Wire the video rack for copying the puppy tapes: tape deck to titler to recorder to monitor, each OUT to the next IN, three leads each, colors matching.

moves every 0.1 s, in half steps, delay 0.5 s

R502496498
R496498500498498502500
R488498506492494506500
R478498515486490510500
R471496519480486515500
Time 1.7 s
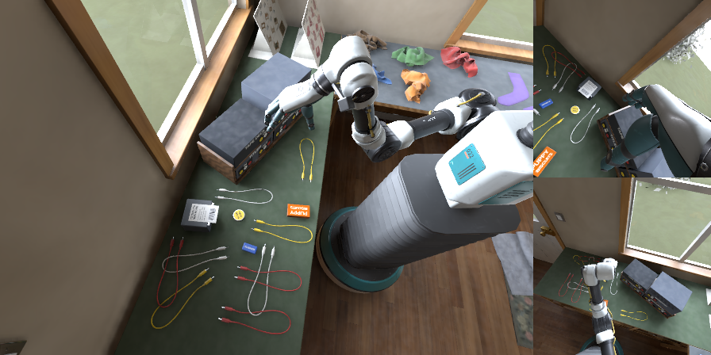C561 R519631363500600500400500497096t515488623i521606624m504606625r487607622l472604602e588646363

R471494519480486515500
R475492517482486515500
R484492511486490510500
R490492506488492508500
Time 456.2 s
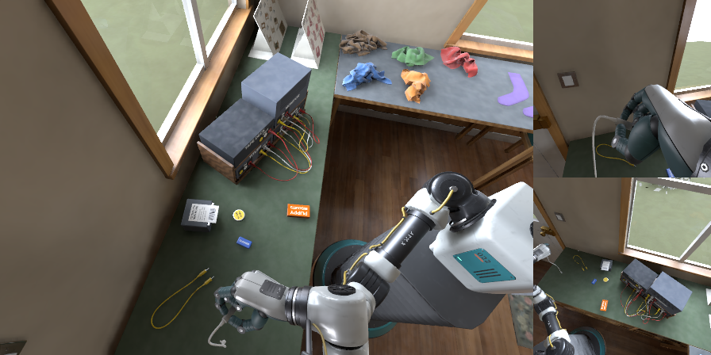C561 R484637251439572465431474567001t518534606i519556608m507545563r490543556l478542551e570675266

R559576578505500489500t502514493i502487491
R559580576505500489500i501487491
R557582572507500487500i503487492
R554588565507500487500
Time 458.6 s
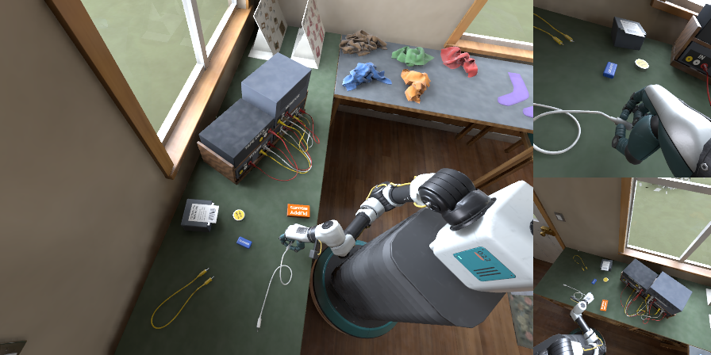C561 R529754310481594472416499554001t519535606i519556608m507545563r490543556l478542551e626722352

hold
hold
hold
R497498497
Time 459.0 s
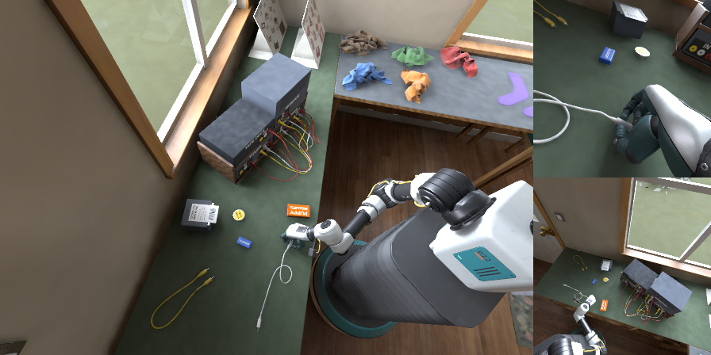C561 R531762313483595474416500554001t518534606i519556608m507545563r490543556l478542551e628720356

hold
hold
hold
Rt500505498i501496498
Rt500502499i500498499
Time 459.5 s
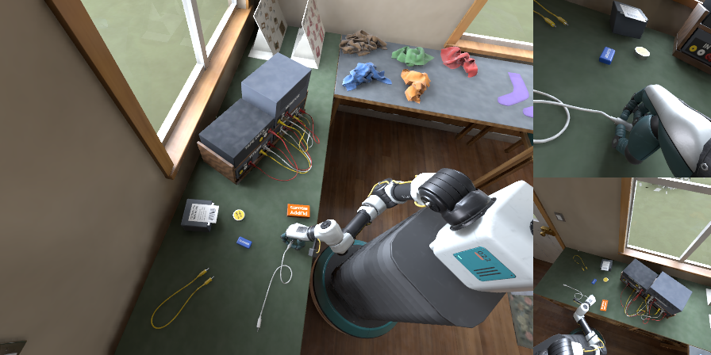C561 R531762313483595474416500554001t519534606i519556608m507545563r490543556l478542551e628720355

Rt500499500i500501500
Rt500497500i499503500
Rt500494500i499505500
Rt500493501i499508499m500499505r500500503l500498504
Rt499497500m500498507r500499504l500499503
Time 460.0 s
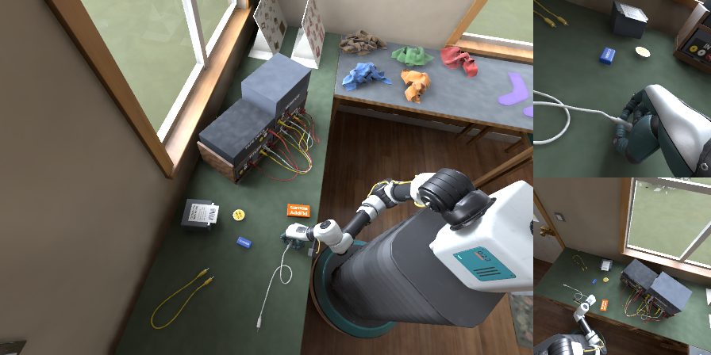C561 R531762313483595474416500553001t518534606i519556608m507545563r490543556l478542551e628720355

Rm500499509r500498507l501498506
Ri500501500r500499504l501500503
Rm500501504r500501504l500500503
Rr500500502l500500502
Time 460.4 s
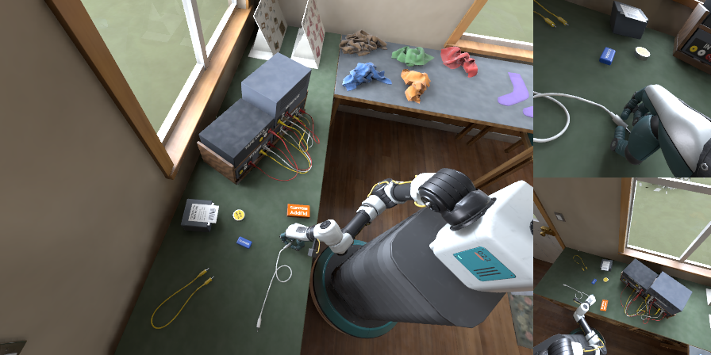C561 R531762313483595474416500553008t518530606i518560608m507545563r490543556l478542551e628720355

R500494498r500500502
R500490498
R500478498r500499501l500500501
R499464498r500499501
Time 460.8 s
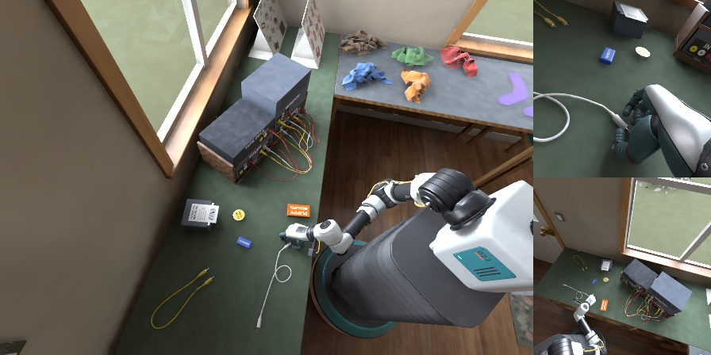C561 R531762313483595474416500553011t518528606i518566607m507543572r490541562l479540556e628720355

R494436492500498500500
R485414484498496500500r500500501l501499501
R465420465496490501500r500500501
R446444443491482502500
R431466427488478505500
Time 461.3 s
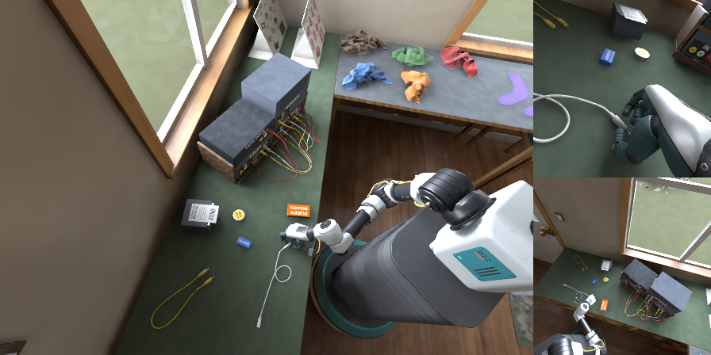C561 R531760313483595474415500553012t517528606i518566607m507544574r490541565l478540558e628720356

R426474422488478507500
R429474421488480507500
R433474422488480507500
R434496424488480505500
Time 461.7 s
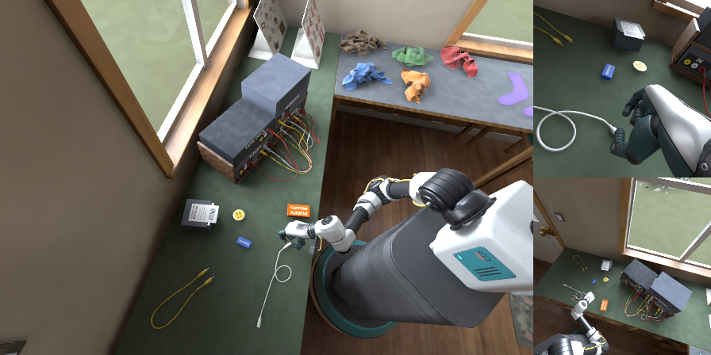C561 R528747310484595472414500551012t517528606i518566607m507544574r490540566l479539560e621719358

R435522430489480503500
R445538439491482504500
R455538450491486504500
R470530462493490502500
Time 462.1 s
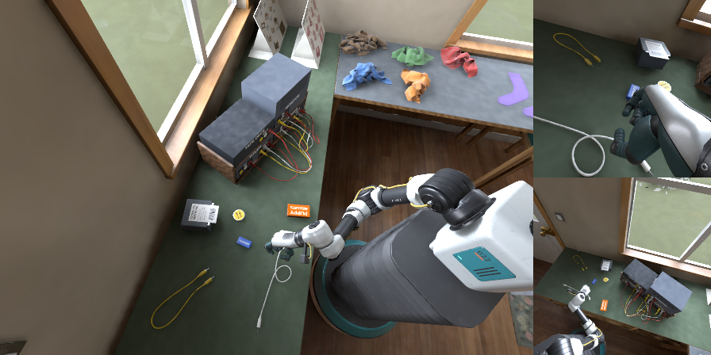C561 R514742296485592463408501538012t517528606i518566607m507544574r490540566l479539560e609722347

R480520472495494503500
R491508485
hold
hold
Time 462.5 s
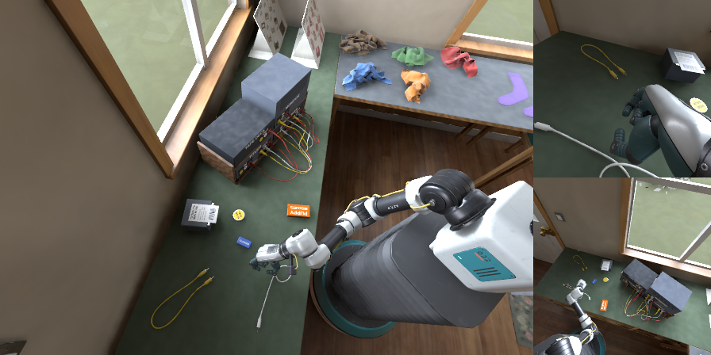C561 R502744282488588455403500526012t517528606i518566607m507544574r490540566l479539560e600723335

R502496500500500500500
hold
hold
B502504500
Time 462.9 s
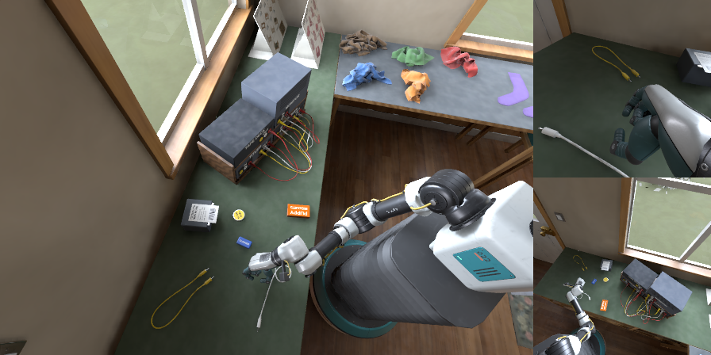C561 R497749276489586451402500521012t517528606i518566607m507544574r490540566l479539560e598723330

B506516500
B512531500
R505496489 B517543499
B519546499
B517542500
B512529500
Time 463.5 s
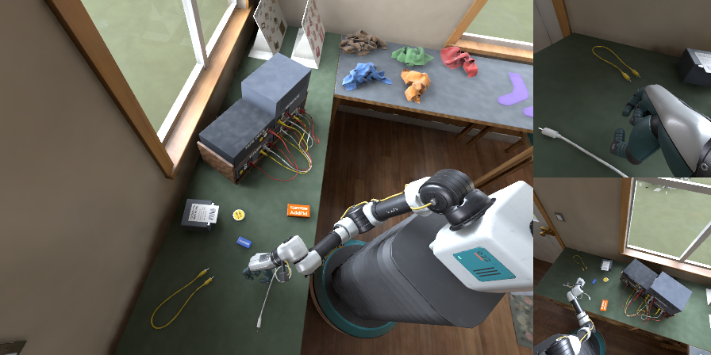C561 R497749276489586451402500521012t517528606i518566607m507544574r490540566l479539560e598723330

hold
hold
hold
hold
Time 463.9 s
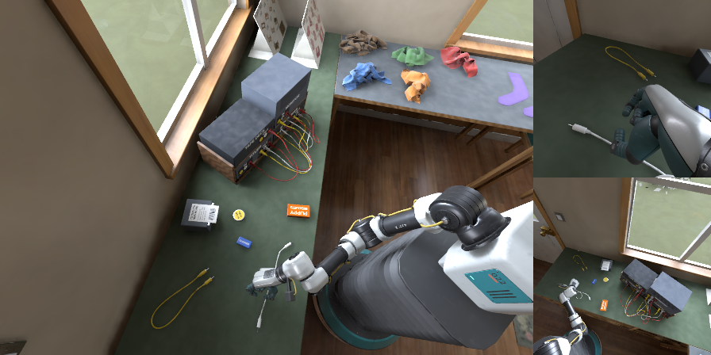C561 R502748259489586451402500521012t517528606i518566607m507544574r490540566l479539560e602723313

R504496491
hold
hold
hold
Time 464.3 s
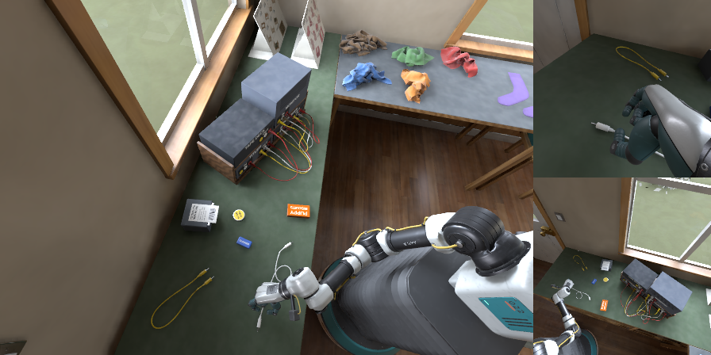C561 R503749252489587451402500521012t517528606i518566607m507544574r490540566l479539560e604723307

hold
hold
hold
R500480498
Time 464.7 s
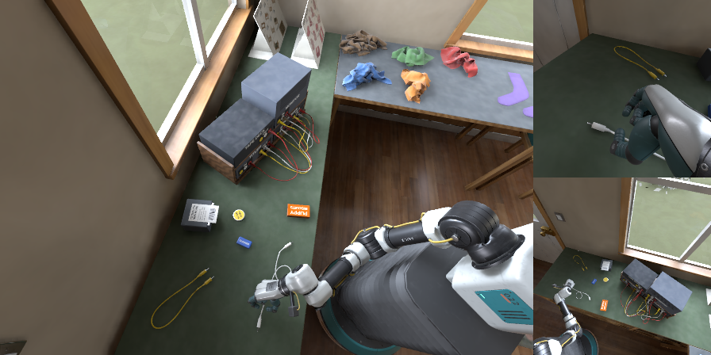C561 R503749252489586451402500521012t517528606i518566607m507544574r490540566l479539560e604723306

R498464500
R496458501
R498470501
R500500502
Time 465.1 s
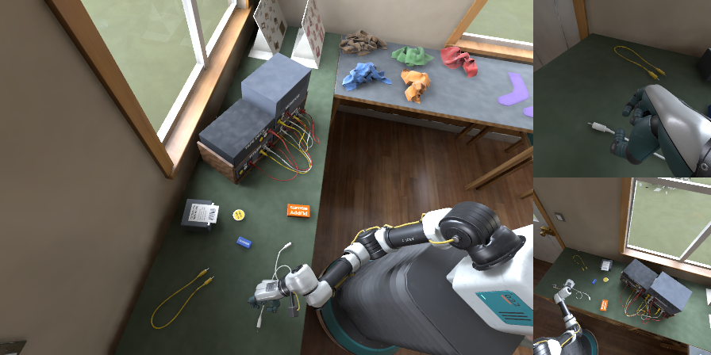C561 R503749253489586451402500521012t517528606i518566607m507544574r490540566l479539560e604723306

R502526500
R502536500
R502528499
R502514499
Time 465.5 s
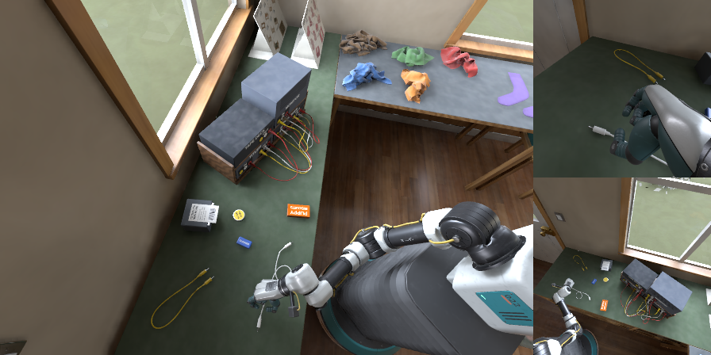C561 R502744253489586451402500521012t517528606i518566607m507544574r490540566l479539560e602722307

hold
hold
hold
hold
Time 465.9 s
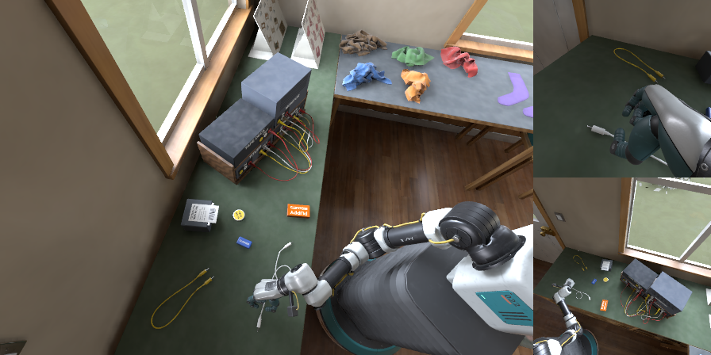C561 R502747253489586451402500521012t517528606i518566607m507544574r490540566l479539560e603723307

hold
R504496501
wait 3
R494514468500494500500
R488532441502486500500
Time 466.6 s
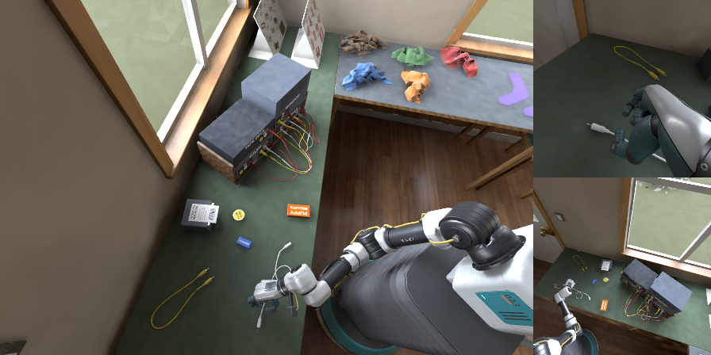C561 R502750253489586451402500521012t517528606i518566607m507544574r490540566l479539560e603723306

R487548435500482500500
R492550457502482500500
R497544481500488500500
R501534494
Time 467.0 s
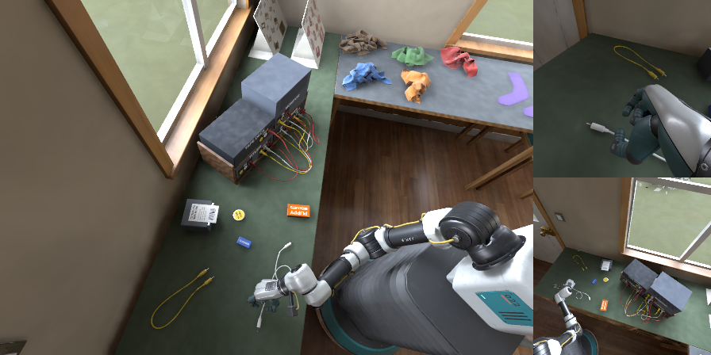C561 R502750253489586451402500521012t517528606i518566607m507544574r490540566l479539560e603723307

R502524500
R504518501
R502510499
R502506499
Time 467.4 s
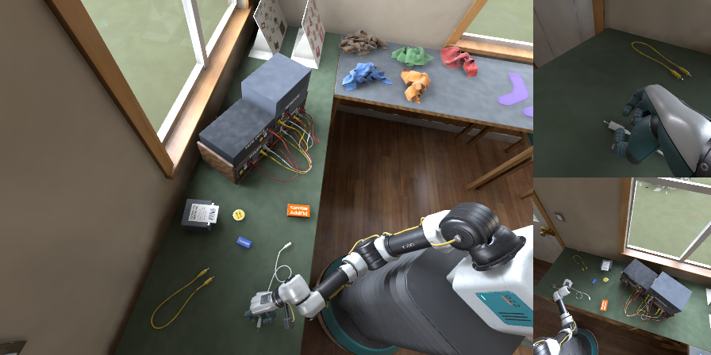C561 R500759243495587451400500510012t517528606i518566607m507544574r490540566l479539560e601723297

hold
R502502500
hold
hold
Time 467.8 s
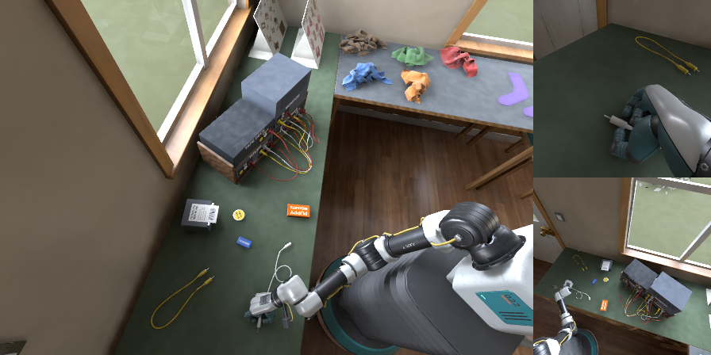C561 R500764243496587450400500509012t517528606i518566607m507544574r490540566l479539560e601723296

Rt499505501i500496501
hold
Ri500495500
Ri501495500
Ri501495500
Rt500498500i501495500
Rt499497500i500497500
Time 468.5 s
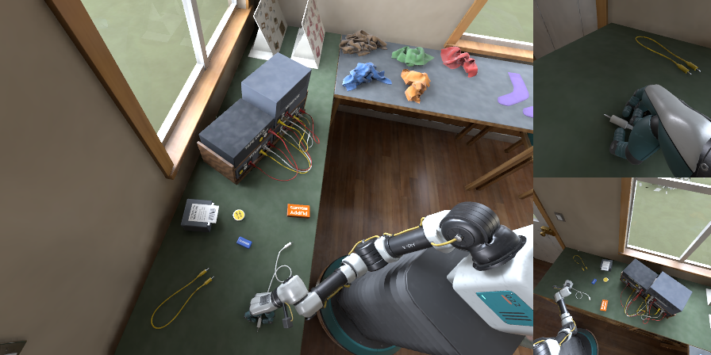C561 R500764242495587450400500509011t518529606i518565607m507544574r490540566l479539560e601722296

Rt500502498i500498498r500500499l500500499
Rt500507497i501495497m500500497r500500497l500500497
Rt500510496i501493496l501500497
Rm500500497r500500497
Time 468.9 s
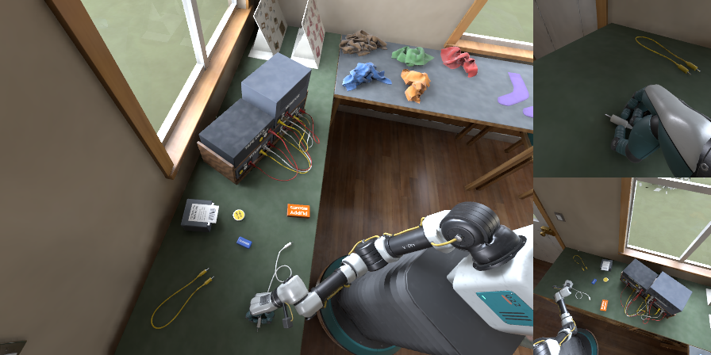C561 R500764242495587450400500509003t518533607i519559608m507544574r490540566l479539560e601722296

Rt500508497i501492496m500500497r500500497l501501497
Rt501508497m500500497
Rm500500497r500500497l500500498
Rm500500497r500500497l500500498
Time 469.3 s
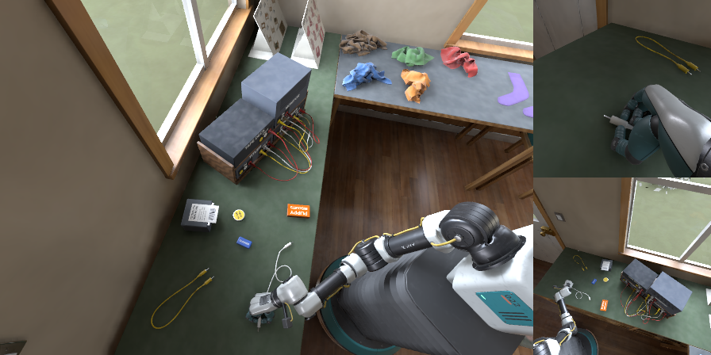C561 R500765242495587450400500509002t518533605i519556607m507544573r490540565l479539559e601722296

R504498501
R506478508503506503500m500500497r500501497l500501498
R510452519504514507500
R513418532505524514500t501506498i502493497m500501497l500501499
